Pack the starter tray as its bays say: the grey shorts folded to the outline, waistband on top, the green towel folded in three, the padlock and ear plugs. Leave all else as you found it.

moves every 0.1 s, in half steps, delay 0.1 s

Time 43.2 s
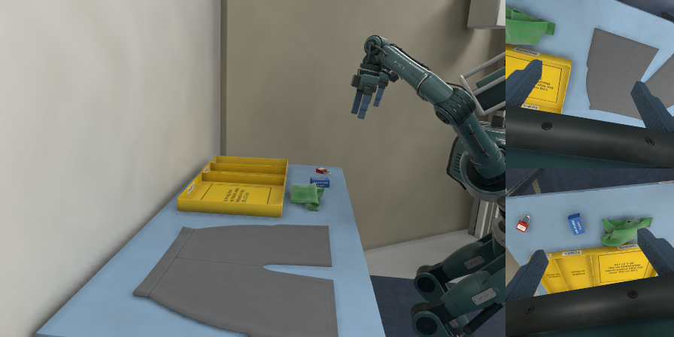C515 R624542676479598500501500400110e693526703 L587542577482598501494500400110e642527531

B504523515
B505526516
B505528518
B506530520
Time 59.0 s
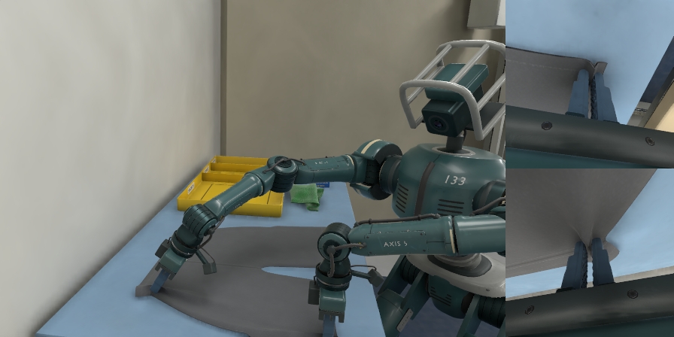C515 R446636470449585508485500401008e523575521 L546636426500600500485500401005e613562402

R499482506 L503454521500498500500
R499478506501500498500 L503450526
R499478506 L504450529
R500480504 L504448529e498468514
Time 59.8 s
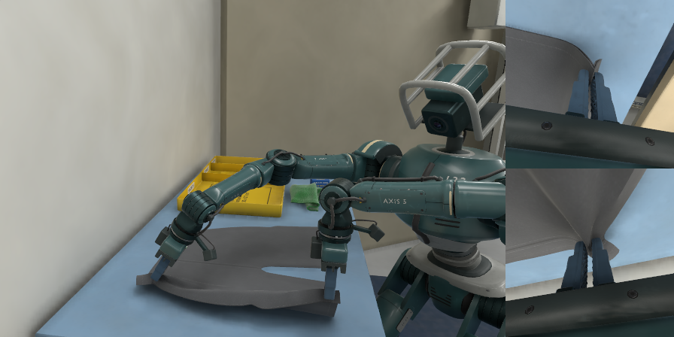C515 R446628472450586508485501401008e522571524 L547616437500600500485500401005e614551406

R502480510 L503452535
R502482510 L503452535
R502480510 L504456537501500498500
R503480508 L503458539
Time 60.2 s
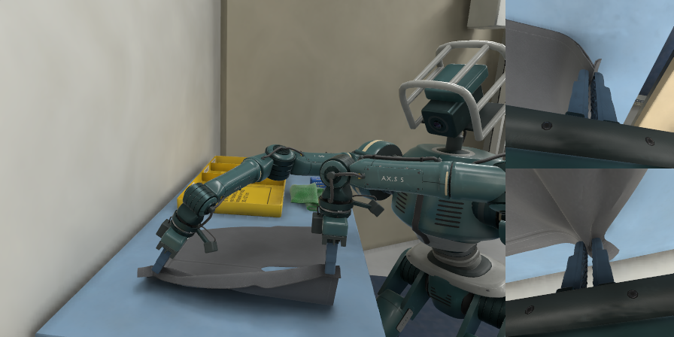C515 R446624474450586508485500401008e521568527 L548605444500600500485500401005e613546409

R502482510 L505458540e495472524
R502482510 L504458542
R501482512 L506460543
R503484512 L505464545
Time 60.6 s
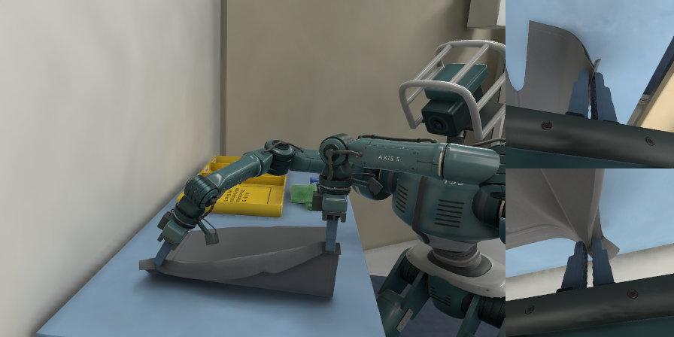C515 R447620476450586508485500401008e521565530 L548596453500600500485500401005e612540414

R503484512 L506466543
R501486512 L504472537
R501490507 L503478530
R500494504 L501486521
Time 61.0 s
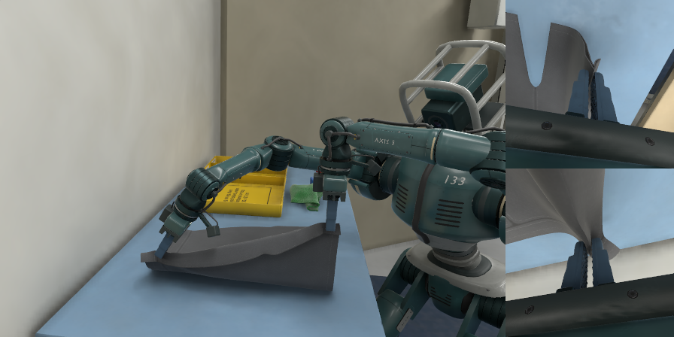C515 R447617478450586508485500401008e520563533 L549589461500600500485500401005e610537419

R501496503 L503490512
hold
hold
L500500500
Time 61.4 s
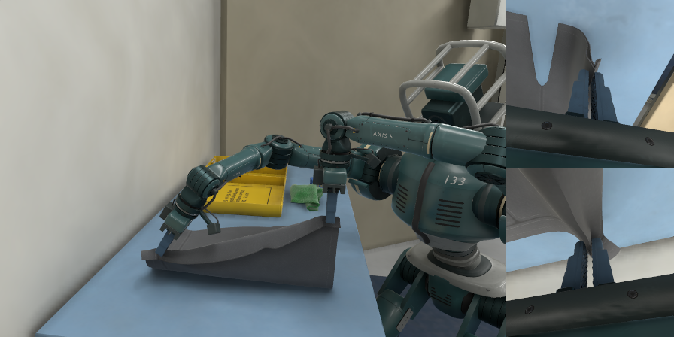C515 R448616479450586508485500401008e520562534 L550587464500600500485500401005e610536421

hold
hold
hold
hold
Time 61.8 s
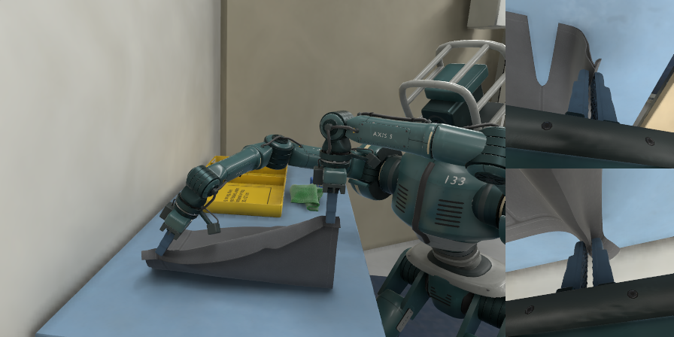C515 R447616479450586508485501401008e520562534 L550587464500600500485500401005e610536421

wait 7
B499499500
B495495500
B488489500
B481482500
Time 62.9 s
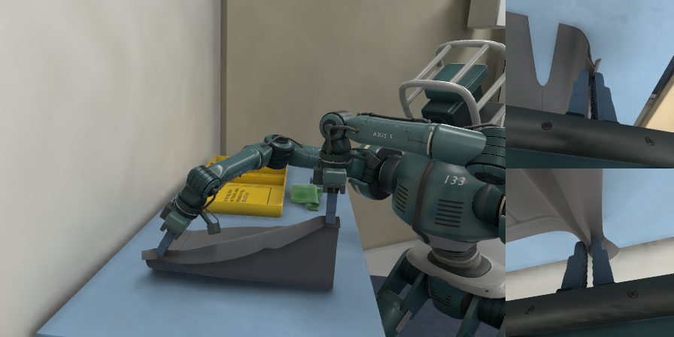C515 R448616480450586508485501401008e520562535 L550587465500600500485500401005e610536422

B475476499
B470471499
B467468500
B465466500
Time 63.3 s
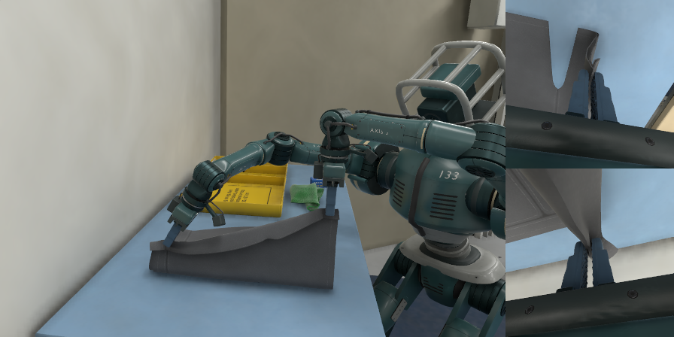C515 R450616494450586508484501401008e523562549 L552587479500600500485500401005e612536435

B464465500
B464465500
B465466500
B469470499
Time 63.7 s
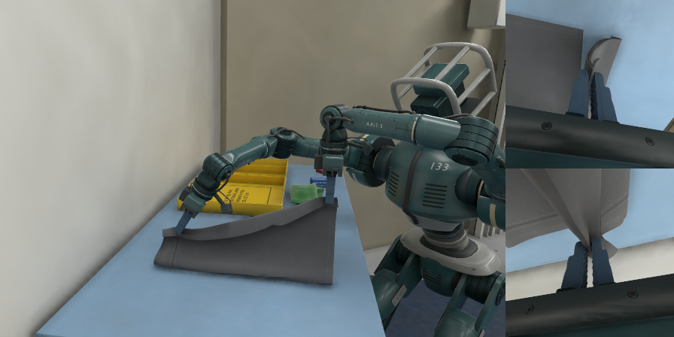C515 R453616514450586508485500401008e526562570 L555587500500600500485500401005e615536456

B473474499
B479480500
B485486500
B492492500
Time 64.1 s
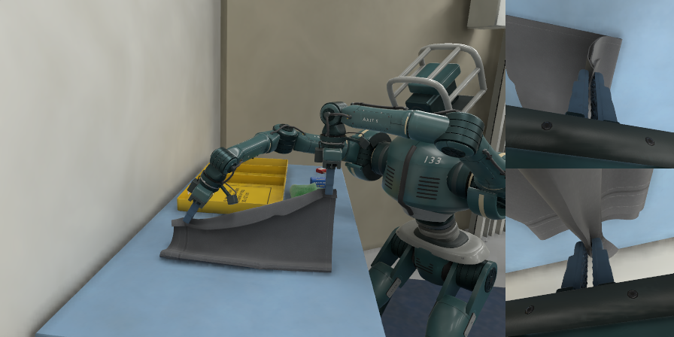C515 R455616531450586508484500401008e528562586 L558587516500600500485500401005e617536473

hold
hold
hold
hold
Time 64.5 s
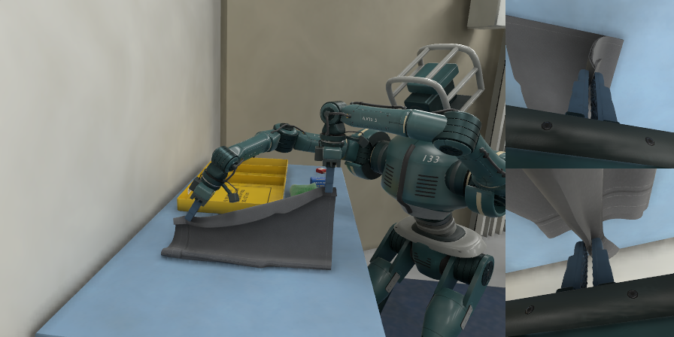C515 R456616534450586508484500401008e529562589 L558587519500600500485500401005e618536475

hold
hold
hold
hold
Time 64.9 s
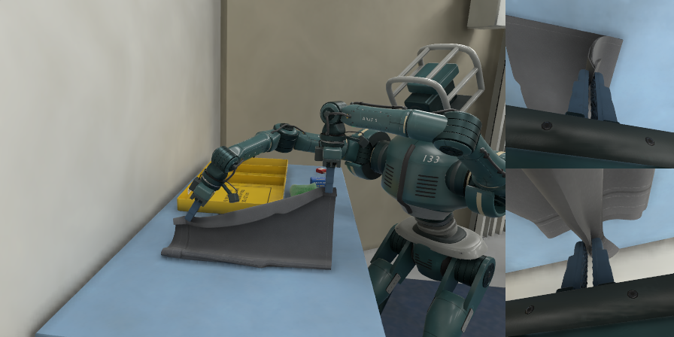C515 R456616534450586508484501401008e529562589 L558587519500600500485500401005e618536475

hold
hold
hold
hold
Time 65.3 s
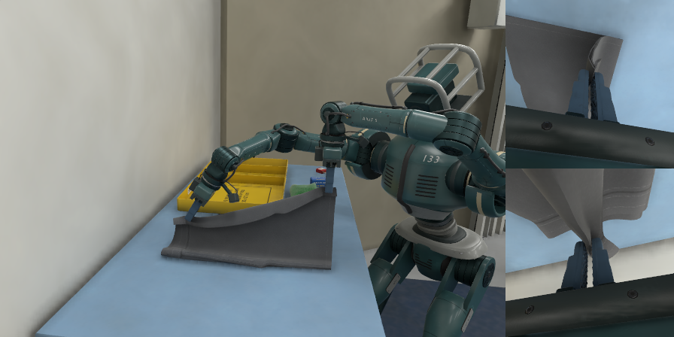C515 R456616534450586508484501401008e529562589 L558587519500600500485500401005e618536475

hold
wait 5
L500502504
R501502503498500499500 L500506509
R500504504496498500500 L501512516
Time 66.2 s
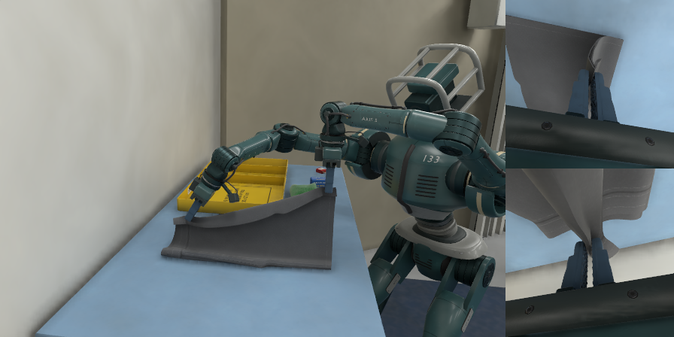C515 R456616534450586508484500401008e529562589 L558587519500600500485500401005e618536475

R498506508496498500500 L502518523
R500508509496496500500 L502524532497500501500
R501510512494496499500 L504530537
R501510512492494498500 L504534542
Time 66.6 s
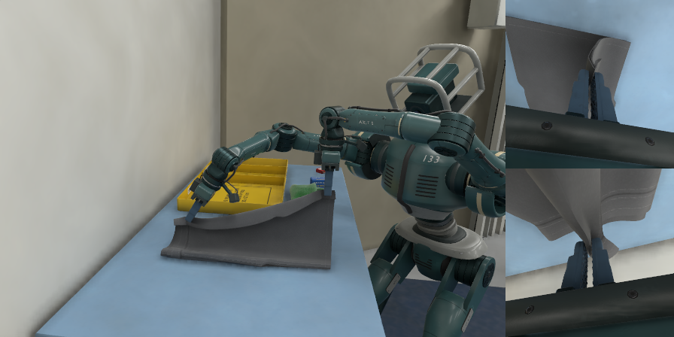C515 R456618535450586504486497401008e528563592 L558591525500600499485499401005e616537477

R498512513492496498500 L504536542
R499514511491496500500 L504538542499500502500
R499514511491496500500 L503540541497500501500
R498512513492494498500 L503538539e484504528
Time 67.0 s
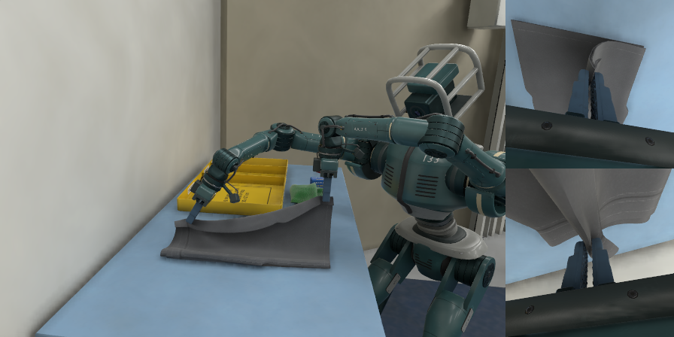C515 R456620538450587497490491401008e527564599 L559599534500600498485498401005e612539482

R498514513492494498500 L503540539
R499514511492496498500 L504540537499500502500
R497514510492496498500 L503542535
R498514508492496498500 L503542535
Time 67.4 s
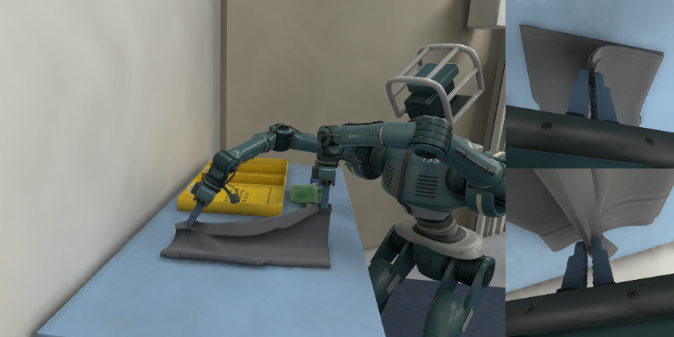C515 R456623540452587490493485401008e527565605 L560608542499600497485497401005e608541487

R498514508489496499500 L504544533
R498514508489496499500 L504544533498500499500
R497516510492496498500 L504546533
R497516510492496498500 L502546532e485514531
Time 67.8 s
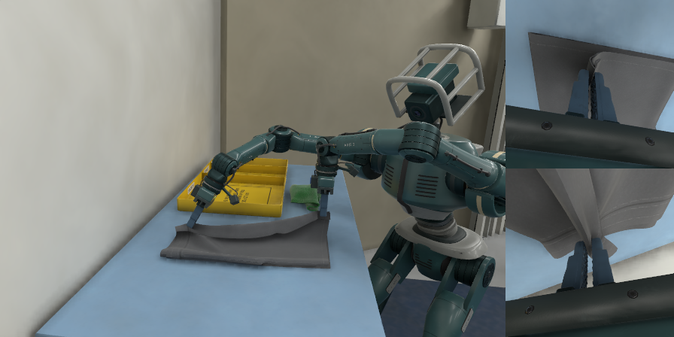C515 R455626542453587483496478402008e527568610 L561617549500600496485496401005e605545492

R498516508492496498500 L503546530
R499516506492496498500 L502546528
R499516506492496498500 L503544526
R499512506494496499500 L503538521499502502500
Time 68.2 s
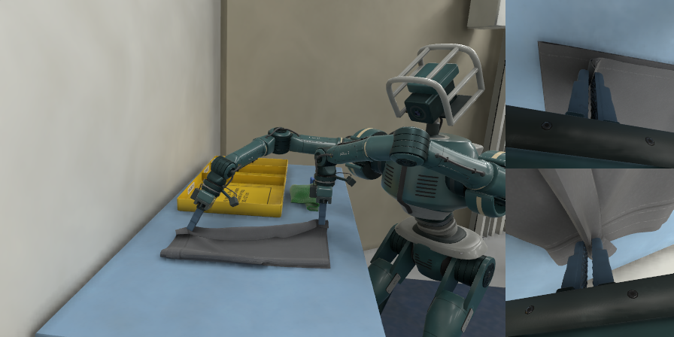C515 R455630544455586476498473404008e527570614 L561627555500600496485496401005e601549498

R497510505496498500500 L502530519e489524513
R499508502496498500500 L503522512500500500500e491524505
R499506502 L501514507e494520499
Le496512498
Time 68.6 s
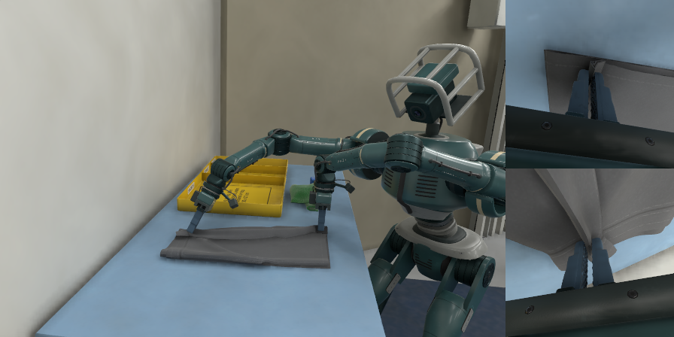C515 R455632545456585472500469405008e527572616 L562633558499600495485495401005e599554501

hold
hold
R503500499 L507500499
R507500499 L514502498
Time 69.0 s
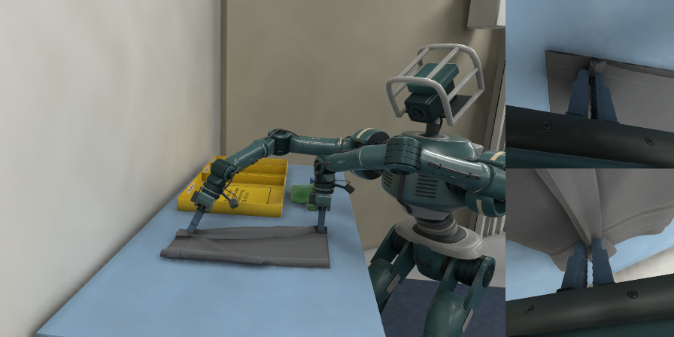C515 R455632545456585472500469405008e527572617 L562633558499600495485495401005e599555501

hold
R502500501500502500507 L504500500500500500510
R499498502 L502498501
R499496502500500500522 L501496503500500500521
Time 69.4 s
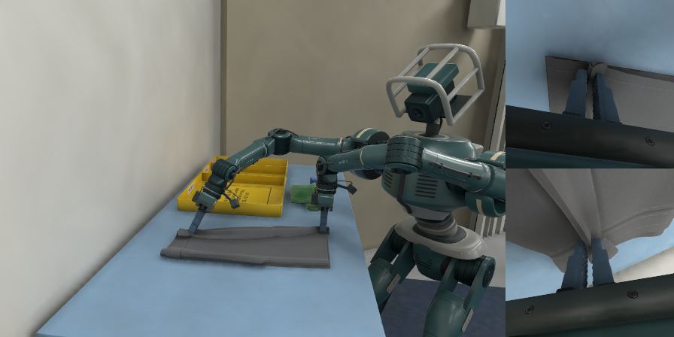C515 R456632545456585472500469405014e527572617 L563634558499600495485495401014e599555500

R499496502
R499496502500500500521 L498500499500500500521
R502496501
R502496501500500500511 L500500500500500500511
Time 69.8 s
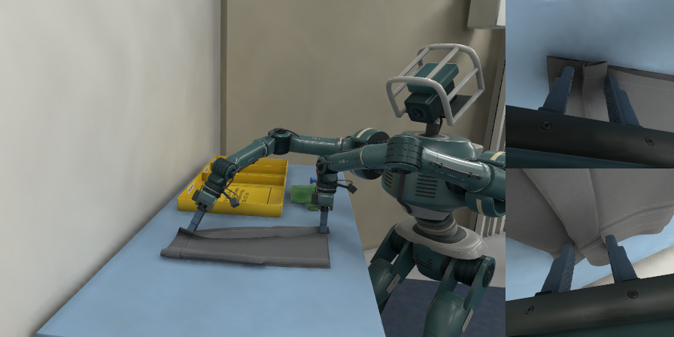C515 R456631545455585472500469405043e527571618 L563633558499600495485495401043e599554500

hold
R500498500
hold
hold
hold
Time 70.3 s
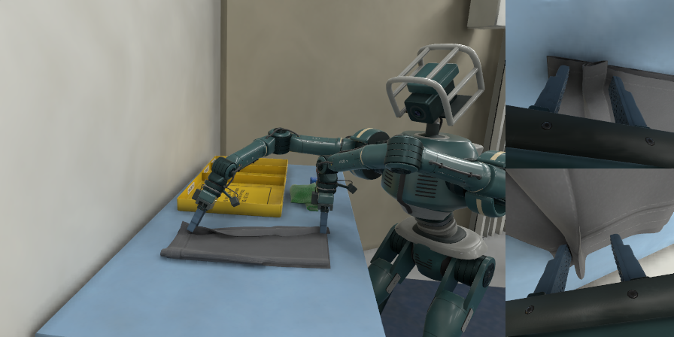C515 R456630545456585472500469405050e527571618 L563633558499600495485495401050e599554500

hold
R500500500503500499500 L498502499503500499500
R501500503504502500500
R501500503507504499500 L498502499505500498500
R500498504510504498500 L499504502510500498500
R499498506512504499500 L497504501512500499500
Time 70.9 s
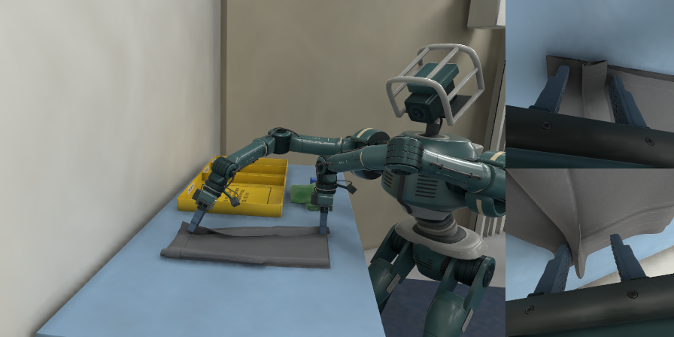C515 R456631546456586476498472404050e527571617 L563634558500600497485497401050e599555499

R499498506512506499500 L498502504512500497500
R501500507514506498500 L497500505514500498500
R501500507515506496500 L498500513514500498500
R502498510514508498500 L499500520514500498500
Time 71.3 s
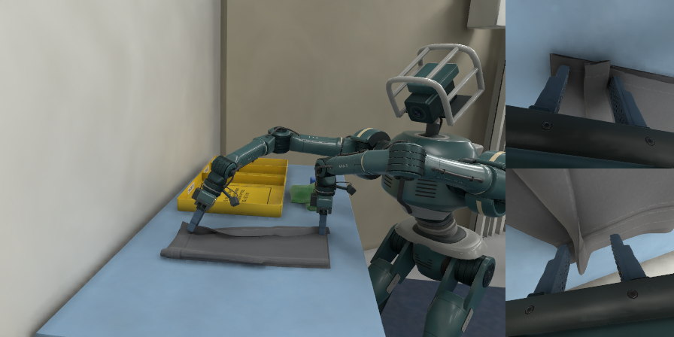C515 R456630547456588485494481402050e527569613 L563634559501600507485507401050e599558495

R503498512514508498500 L502498528514500498500
R502498514514506498500 L504496533514500498500
R503498517514506498500 L506496534515500496500
R503498521514508498500 L505496536515500496500
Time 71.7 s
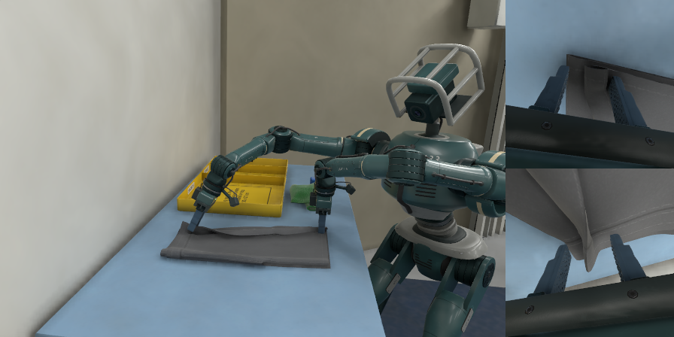C515 R457630549457590497489491401050e526568609 L563634564503599517485517403050e599561494

R505498522514508498500 L504496533514500498500
R506498525514506498500 L505496531514500498500
R507498528514506498500 L505498531514500498500
R506500529515506496500 L505498531514500498500
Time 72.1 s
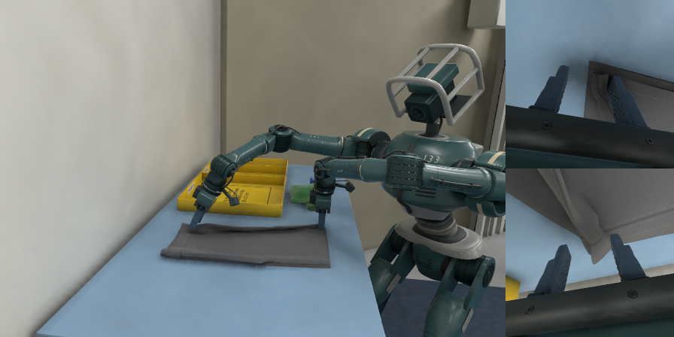C515 R458629554458591508484502401050e526567607 L564633571505596527485527405050e598565494

R507500537515506496500 L505498531514500498500
R507498541514508498500 L504496529514500498500
R507496541514508498500 L502496523514500498500
R508496535514506498500 L503494517512500499500
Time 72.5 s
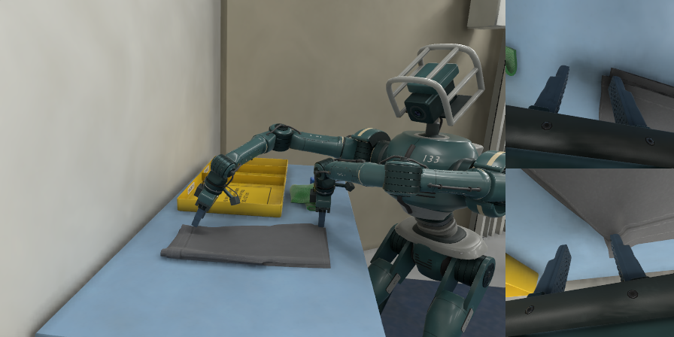C515 R459629561461590520479512403050e527566608 L565632578506593537486537408050e597568494

R508488524 L502484514507500499500e501496498
R509476518 L503472512505500498500e501484503
R510464511 L502462510e502484501
R510460507 L500460504503500499500e503484499
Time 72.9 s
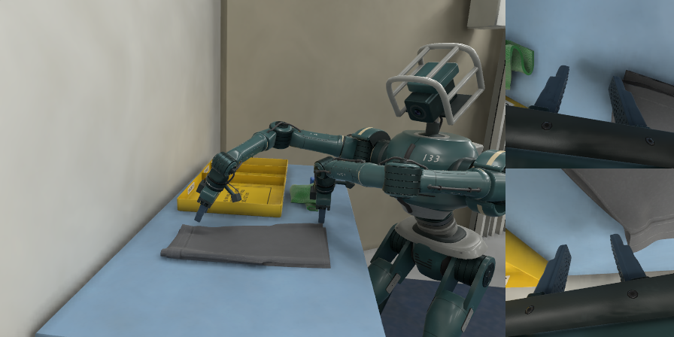C515 R461626567462589526477519405050e527563611 L566629581507590543486543411050e597568494

R508458502 L500462504
R505466503 L501468503502500501500
R504476500 L501478503
R503484499 L500486500
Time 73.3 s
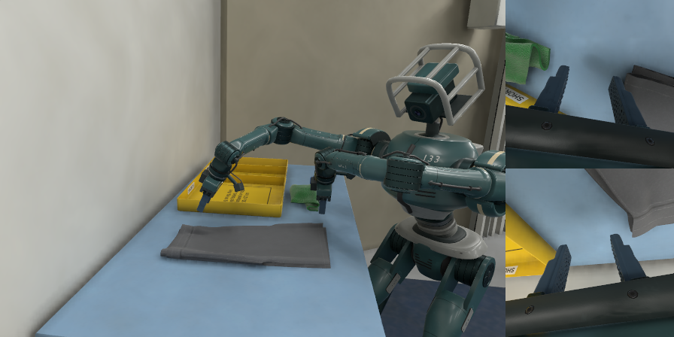C515 R463618568462589526477519404050e528560613 L566621582507590544486545412050e598565494

hold
R500498500
hold
hold
R500496500 L499496497
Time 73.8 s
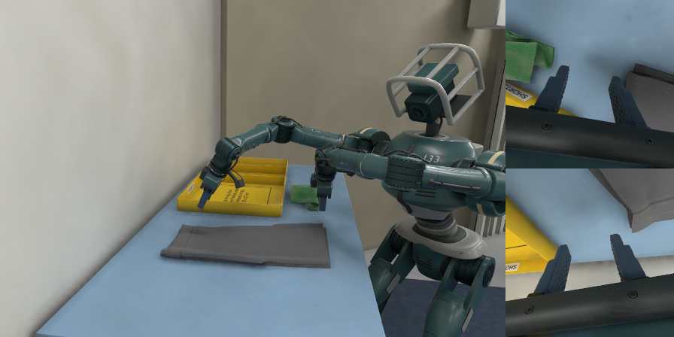C515 R463616568462589526477519405050e528560613 L566619582507589544486545412050e598564493

R503490499499498502503 L499488493498502499503
R506480496498496504500 L498476486495506502500
R510472494498494504500 L499466479492510503500
R513462491499490506500 L499454471490514502500
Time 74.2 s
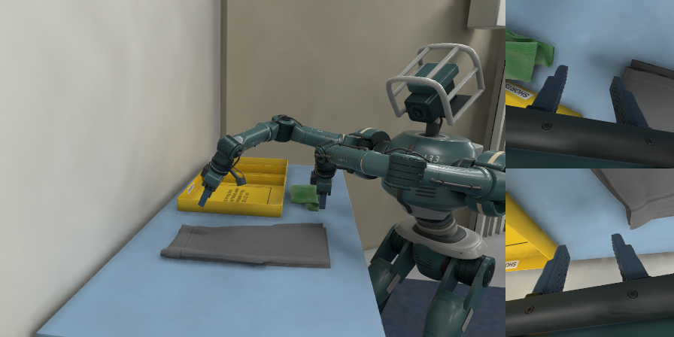C515 R464613568460588525478518404053e529559615 L565616580507591542483542411053e598563493

R517452488498488508504e511474519 L497444461488518503505
R521444488497488507500 L496436452484522506500
R527440486497486507503 L495434445482524505500
R530442483497484510500 L494440439483522503500e518458491
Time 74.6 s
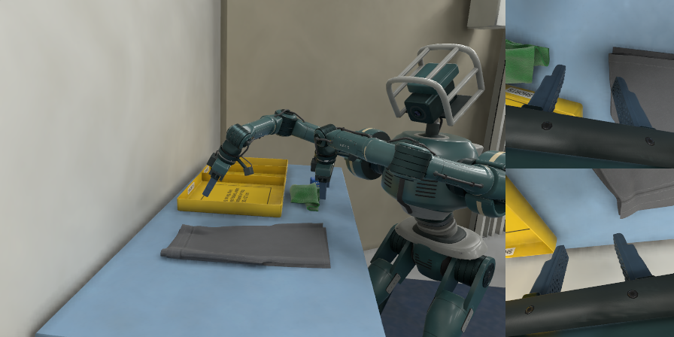C515 R468602565454587520486515402060e531554618 L565603571510594532470533411058e600557492

R531446482497484512500 L493452435487520505503
R534452481496484509500 L493458430489516504500
R537456478495486506500 L494462429492514503500
R538458476495486506500 L494462429494512504500
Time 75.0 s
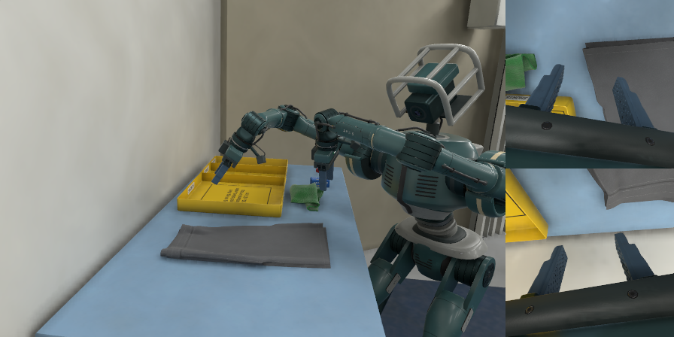C515 R475591561446583511497511401060e533550623 L563593557511597522457524413061e603550489

R539460474497486507503 L493464426496512505500
R541462471497486507500 L492464423496514505500
R541462466496486505503 L493466421494514504503
R543462465496486505500 L494468420494512504500e524484467
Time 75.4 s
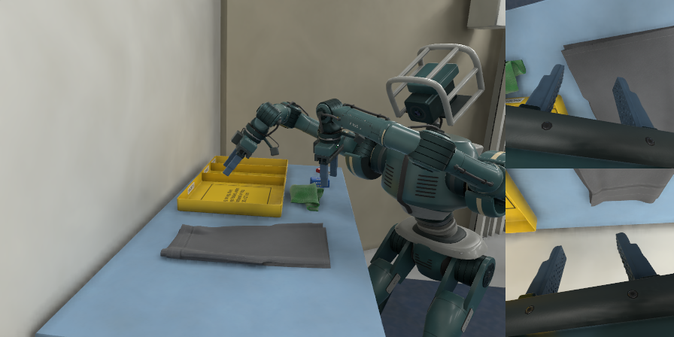C515 R483583555441581503506508401064e535548625 L562585542509598518448520417061e608547481

R543462465495486506500 L494470415494512504500e527484466
R544464463497486507500 L496470412494512504500
R546466460497486507500 L496472412494512504500
R548468456495486506500 L496474407494512504500
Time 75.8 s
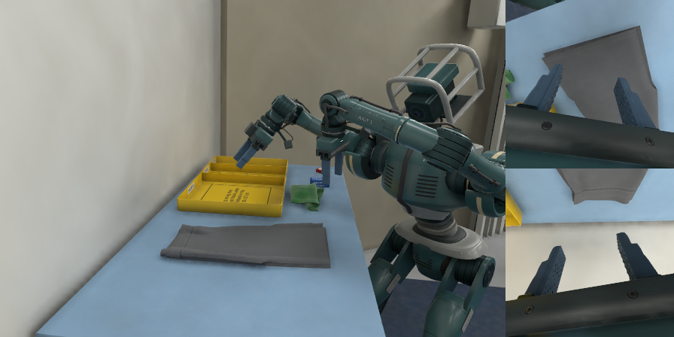C515 R492575547437578494516506402064e536544624 L561579524508599513440515421064e613545474

R550470455495486506503e508476484 L495478404494514504503e536480471
R551472453496484505500e509474480 L494480402494514504500e539472474
R552474452495486506500 L495478400493512505500e540472477
R553478450495486506500 L495482395493512505500e534484476
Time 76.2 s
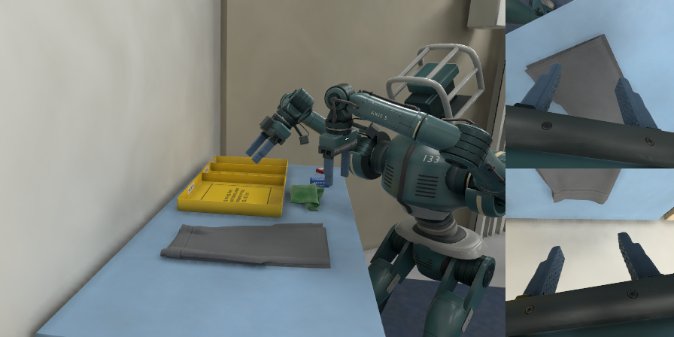C515 R503569538435575484527503404067e537540621 L560574503506599508432510427067e620541468

R555478446495486506500 L495484394494514504500e528492478
R556480447495486506500 L496488392494514504500e527490482
R556484447497486507503 L496490392494512504503e525492485
R553488450497486505500 L497492399496510505500e519500484
